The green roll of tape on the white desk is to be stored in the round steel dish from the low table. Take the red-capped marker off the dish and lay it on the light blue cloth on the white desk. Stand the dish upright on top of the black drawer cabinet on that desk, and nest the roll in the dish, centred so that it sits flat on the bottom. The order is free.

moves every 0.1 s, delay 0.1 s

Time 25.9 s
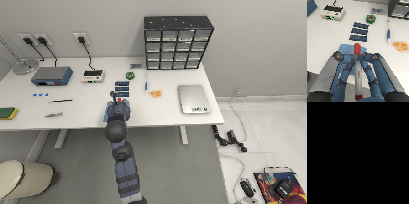C556 R455633330480562576579556476007t500491643i508501643m504513645r485495645e482629227 E504557

B499504504
hold
hold
hold
R497504508
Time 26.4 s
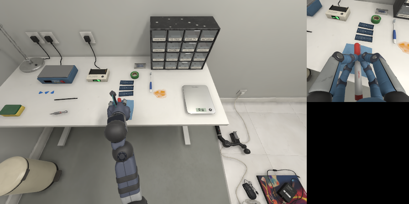C556 R455633330480562576579556476007t500491643i508501643m504513645r485495645e482629227 E504557

R492508516499499500500
R488514523
R488521525499499500500
R490528520499500499500
R494531513499500499500
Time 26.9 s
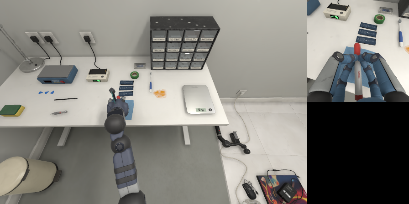C556 R451639339479563575580555476007t500491643i508501643m504513645r485495645e480625232 E504557

R497527506
R499520501
R500515500
R500512499
R500507500
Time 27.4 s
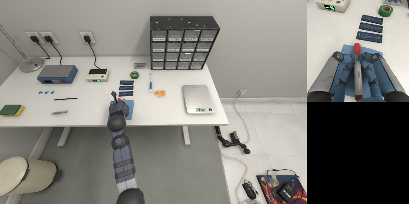C556 R449652342479564574580555475007t500491643i508501643m504513645r485495645e479625233 E504557

R500503500
hold
hold
R500499500t500502499i493499496m497488494r514503493
R500498500t500497501i499499499m497494497r508503496
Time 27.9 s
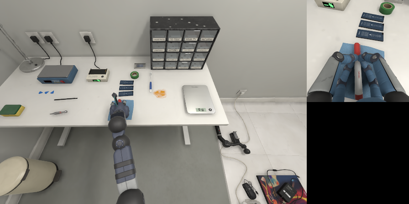C556 R449654342479564574580555475007t500491643i508501643m504513645r485495645e479625232 E504557

R500497500t500488503i511499502m497506500r496503499
Rt500483504i519500504m497514502r488503501
R500498500t500486503i518500504m496515502r486504502
R500498500t500492501i512500502m497511501r489505502
R500497500m498504500r496503501
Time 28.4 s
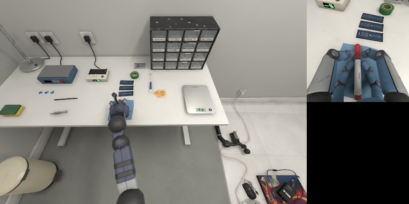C556 R449653342479564574580555475034t500475647i523500646m502524646r476497646e479625232 E504557

R500498500m499502500
R500498500
R500496500
R500490500m500499500
R500483500
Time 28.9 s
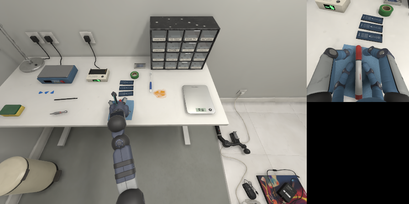C556 R449651342479564574580555475041t500472647i528500646m500529646r472500647e479625232 E504557

R501473497
R502468491
R505469484501500500500
R506473479
R506481480
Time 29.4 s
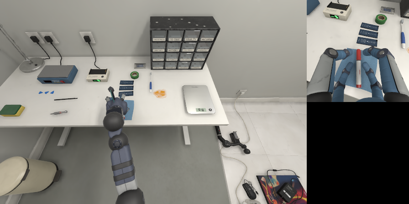C556 R450637339479563575580555476040t500472647i528500646m500528646r472500647e479625232 E504557

R504488485
R502495492
R501499497
hold
hold
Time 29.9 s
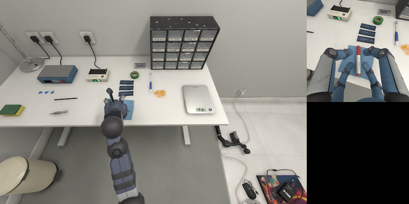C556 R452632332479563575580555476040t500472647i528500646m500528646r472500647e480627230 E504557

B500499499
R500499500 B501496496
B501491491
B502485486
B502479482
B503475478
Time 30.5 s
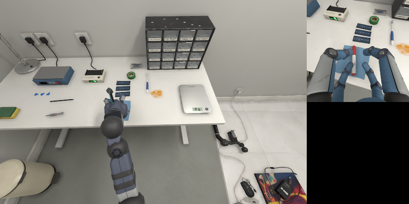C556 R452631332479563575580555476040t500472647i528500646m500528646r472500647e480627230 E504557

B503470473
B504466468
B504461464
B504457460
B504453457
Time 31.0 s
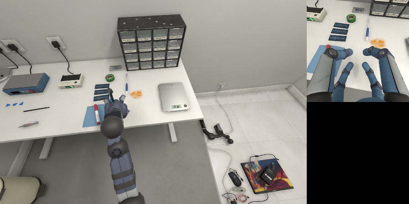C556 R452631332479563575580555476040t500472647i528500646m500528646r472500647e480627230 E504557

B504449453
B505445449
B505441446
B505438443
B505435441
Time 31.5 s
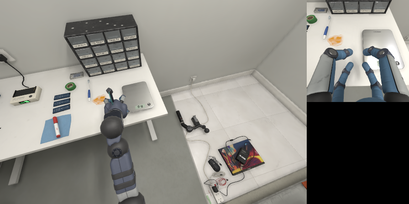C556 R452631332479563575580555476040t500472647i528500646m500528646r472500647e480627230 E504557

B505433439
B505431436
B505429434
B505427433
B505425432
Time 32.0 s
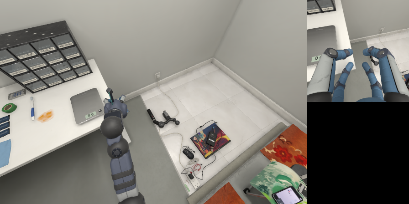C556 R452631332479563575580555476040t500472647i528500646m500528646r472500647e480627230 E504557

B505424431
B505424430
B505424430
B505424430
B506425431
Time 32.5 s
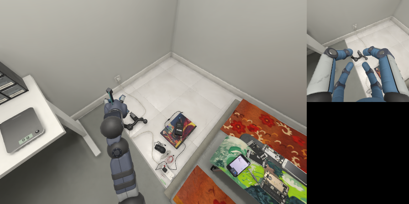C556 R452631332479563575580555476040t500472647i528500646m500528646r472500647e480627230 E504557

B506426431
B505426432
B505427434
B505430436
B505432437
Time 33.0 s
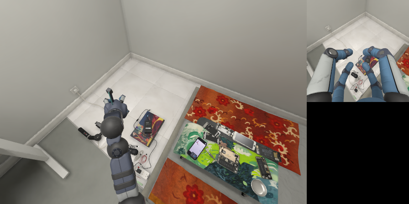C556 R452631332479563575580555476040t500472647i528500646m500528646r472500647e480627230 E504557

B505434439
B505437442
B505440445
B505444448
B504447451
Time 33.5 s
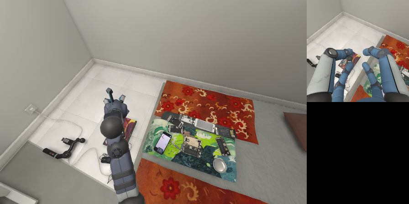C556 R452631332479563575580555476040t500472647i528500646m500528646r472500647e484627230 E504557

B504451455
B504455459
B504460463
B504464466
B504468470
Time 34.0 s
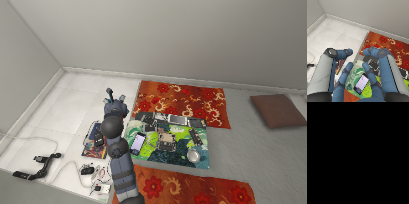C556 R452631332479563575580555476040t500472647i528500646m500528646r472500647e480627230 E504557

B503473475
B502478480
B502483485
B502488489
B501493494
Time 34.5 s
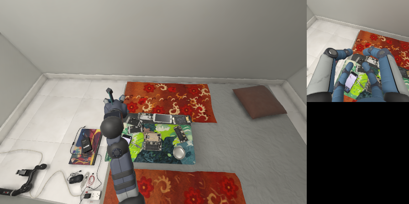C557 R452631332479563575580555476040t500472647i528500646m500528646r472500647e480627230 E504557

hold
hold
hold
hold
hold
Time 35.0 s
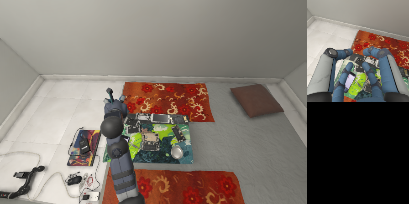C556 R452631332479563575580555476040t500472647i528500646m500528646r472500647e480627230 E504557

hold
R508506499500502500500t500501500i499500500r502500500
R518514499500503500500t500505500i496500500m500496500r505500500
R530523497500505500500t500505500i495500500r506500500
R539530496500507500500t500505500i495500500m500495500r506500500
R544534493500508500500t500505500i495500500m500495500r506500500
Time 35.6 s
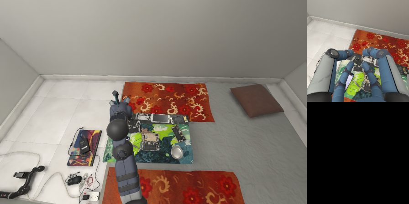C556 R459637331483563576579555472034t500476647i525500647m500525646r475500647e483629227 E504557

R547536490499509499500t500504500i495500500m500495500
R548536487499509499500t500502499i497500499m500497499r504500498
R547536484500509500500t500506498i492500497m500492497r509500496
R547536481500509500500t500501500i499500500m500499500r499500500
R546536478499510500500r497500501
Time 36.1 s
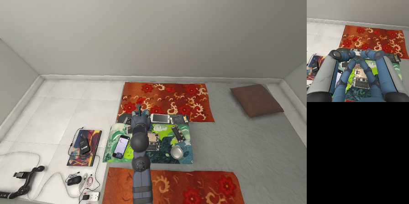C556 R481653327494564577575554461023t500481646i520500646m500520646r482500646e491636214 E504557

R543536476499510500500r496500502
R541536473500509500500
R540535470500509499500t500499500
R539535468499510499500
R536535465499510500500
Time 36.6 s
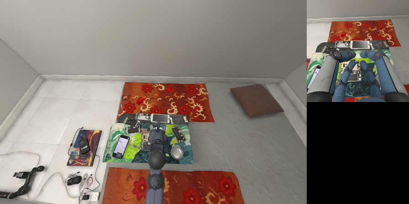C556 R507675312508564576566554448021t500481646i519500646m500519646r481500647e495641198 E504557

R534535463499510500500
R531535460498510500500
R528535459498509500500
R524537458498509501500
R521538458498509501500
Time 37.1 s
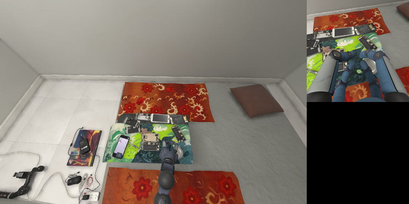C556 R525693291521566572555553435022t500481646i519500646m500519646r481500647e493643183 E504557

R515538461497508501500
R511537467496507501500
R507530478496505501500
R503521489497502501500
R501512496
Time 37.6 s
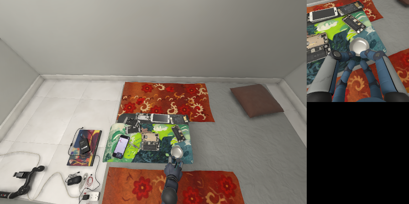C556 R532711273528570565546550427022t500481646i519500646m500519646r481500647e490642175 E504557

R500506498
hold
hold
hold
R502509505497501501500
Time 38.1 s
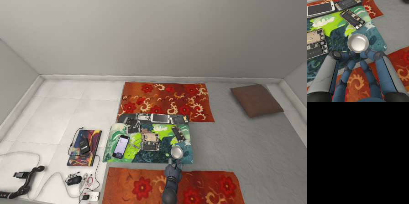C556 R532716271528572564545549425022t500481646i519500646m500519646r481500647e490642176 E504557

R504518510494501503500
R506522515492500503500
R506523514492500503500
R504520510495500502500
R503515507498500501500
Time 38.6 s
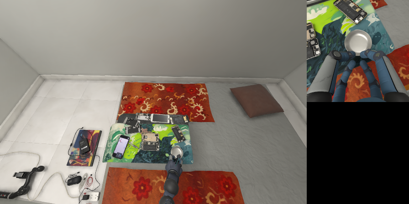C556 R535726277525579556542543420022t500481646i519500646m500519646r481500647e495642187 E504557

R502512505
R502510505
R501506503
hold
hold
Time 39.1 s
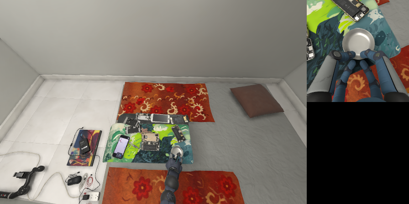C556 R535731279524580555542542420022t500481646i519500646m501518646r482499646e499641195 E504557

Rm499501501
Rt500501500i499500500m499500501r501501500
R501501501t500505500i496500500m499497500r504501500
R501501502m499496500
Rt500505500i495500500r504501500
Rt500505500i495500500m499496500r505501500
Rt500505500i495500500m500496500r505500500
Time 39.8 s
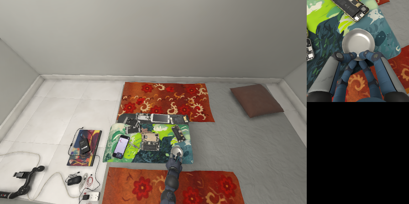C556 R536731279524580555542542420013t500486647i514500647m500515646r486500646e499641195 E504557

Rt500505500i495500500m500496500r505500500
Rt500506500i495500500m500501500r499500500
Rt500501500i494500500
Rt500503498i497500498m500497499r504499498
Rt500507496i492500495m501491497r510499496
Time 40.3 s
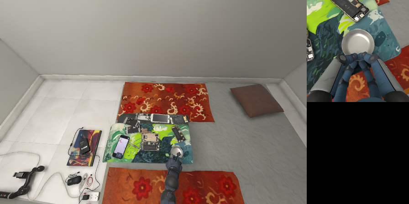C556 R536731279525580555542542420008t500490648i510500648m499514646r487501647e499641195 E504557

Rt500510494i488500492m501486494r515499493
Rt500511494i486500492m501486493r515499492
Rr514499493
hold
hold
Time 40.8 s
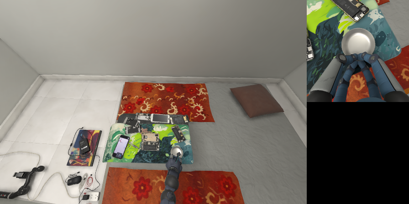C556 R536731279524580555542542420003t500492647i509500646m499511646r490502646e499641196 E504557

hold
R501489501
R500477504
R499465512500499500500
R498456523501497500500
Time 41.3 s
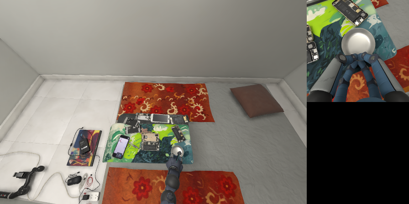C557 R536725280524580555542542420003t500492647i509500646m499511646r490502646e498642193 E504557

R495450534502495499500
R491449539503494499500
R486450541504494499500
R483451542504494499500
R480452541503493499500
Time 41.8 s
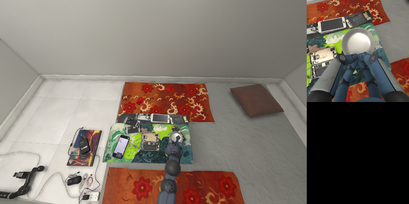C556 R532701297521577560549545425003t500492647i509500646m499511646r490502646e498641197 E504557

R477453541503492499500
R474454539504492499500
R472453537504492500500
R469453535504492500500
R468453534504492500500
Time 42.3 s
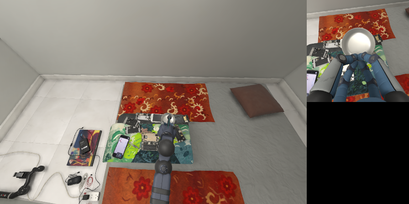C556 R519676318513573567559548435003t500492647i509500646m499511646r490502646e498637211 E504557

R465454532504492500500
R464454530504492500500
R462454527504492500500
R461453524504492500500
R459453521504492500500
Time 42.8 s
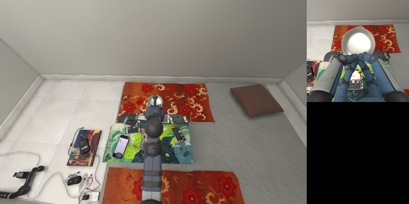C556 R500651335504568573568552448003t500492647i509500646m499511646r490502646e495630226 E504557

R459453519504493500500
R460455516504493500500
R463460513503493500500
R472469509503495500500
R480479506502497501500t500509495r514497493
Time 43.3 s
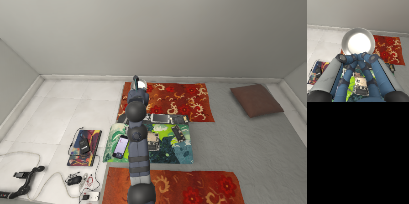C556 R478625346493563577575555462003t500492647i509500646m499511646r490502646e488621239 E504557

R489489503501498501500
hold
hold
hold
hold
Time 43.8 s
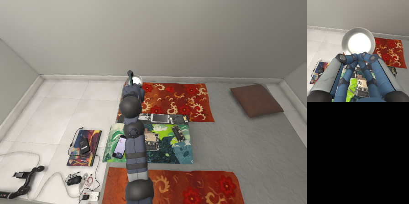C556 R474621347491562578575556465003t500491647i509500646m499510646r490502647e487618242 E504557

hold
R500499500
R499495500e498495500
R500490500e498490500
R500485500e498485499
R501481500e499481500
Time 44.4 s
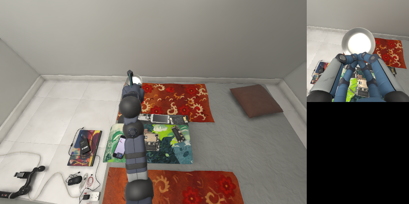C556 R474621347491562578575556465003t500491647i509500646m499510646r490502647e486619242 E504557

R500476500e499478501
R500474500e499477502
R500475500e499477502
R500478500e499478501
R500479500e499479500
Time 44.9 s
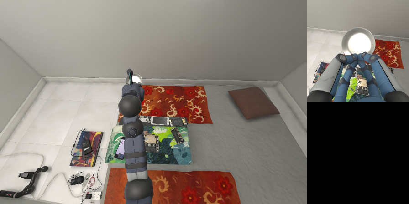C556 R474619347491562578575556465003t500491647i509500646m499510646r490502647e486617242 E504557

R500479500e499479500
R500480500e500479500
R500479500e500479500
R501480500e500480499
R500479500e499479500
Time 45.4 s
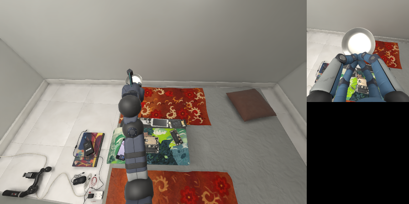C556 R474619347491562578575556465003t500492647i509500646m499510646r490502647e486619242 E504557

R500480500e499479499
R500477500e499478500
R500479500e500479500
R500479500e500479500
R500479500e499479500
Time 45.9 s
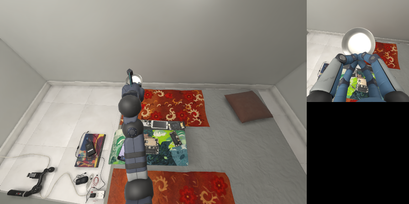C556 R474620347491562578575556465003t500491647i509500646m499510646r490502647e486619242 E504557

R500478500e499479500
R500479500e499479500
R501480500e500479500
R500479500e500479500
R500479500i487501493r515497492e499479500
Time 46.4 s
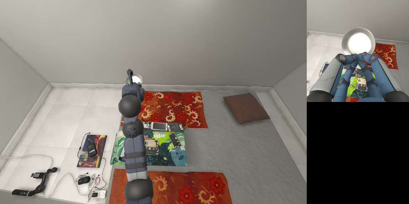C556 R474620347491562578575556465003t500491647i509500646m499510646r490502647e486618242 E504557

R500481500e499480499
R500486500e500482497
R500491500e500488498
hold
hold
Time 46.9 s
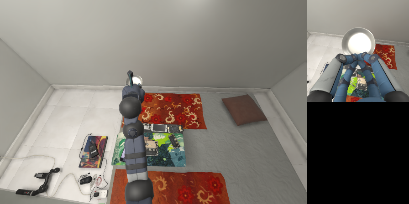C556 R474621347491562578575556465003t500492647i509500647m499510646r490502647e486618241 E504557

hold
hold
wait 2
B500502501
B499506503
B499510505
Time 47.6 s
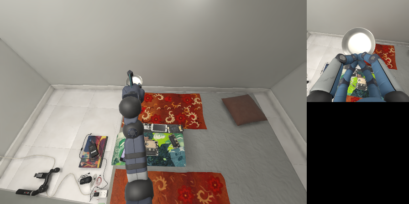C556 R474621347491562578575556465003t500492647i509500647m499510646r490502647e486618241 E504557

B499514507
B498517509
B497521512
B497525514
B497529516
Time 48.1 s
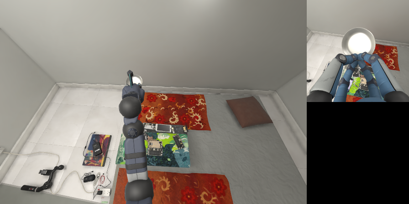C556 R474621347491562578575556465003t500492647i509500647m499510646r490502647e486618241 E504557

B496533517
B496536519
B495540521
B495543523
B494546525
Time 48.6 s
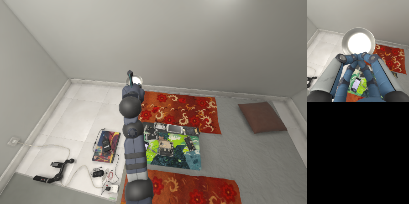C556 R474621347491562578575556465003t500492647i509500647m499510646r490502647e483618241 E504557

B494549527
B494553528
B493556530
Rt501509495m502489494r515497491 B492558531
B492560533
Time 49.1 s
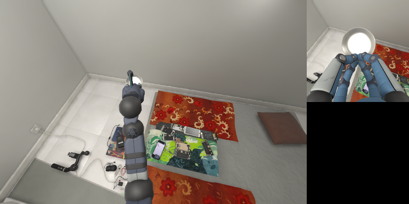C556 R474621347491562578575556465003t500492647i509500647m499510646r490502647e482618241 E504557

B492563534
B492565535
B491567536
B490569537
B490571538
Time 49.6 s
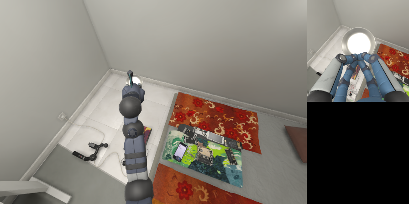C556 R474621347491562578575556465003t500492647i509500647m499511646r490502646e486618241 E504557

B490572539
B490573540
B490574540
B490575540
B490576541
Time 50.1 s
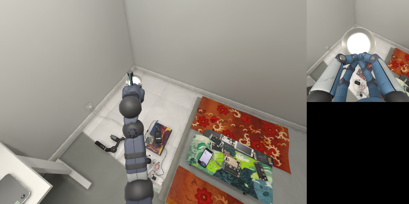C556 R474621347491562578575556465003t500492647i509500647m499511646r490502646e486618241 E504557

B489577541
B489577541
B489577542
B490577542
B490576541
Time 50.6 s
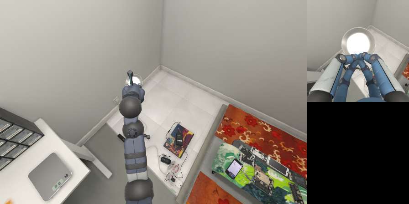C556 R474621347491562578575556465003t500492647i509500647m499511646r490502646e486618241 E504557

B490575540
B489575540
B489574540
B490573540
B491571539
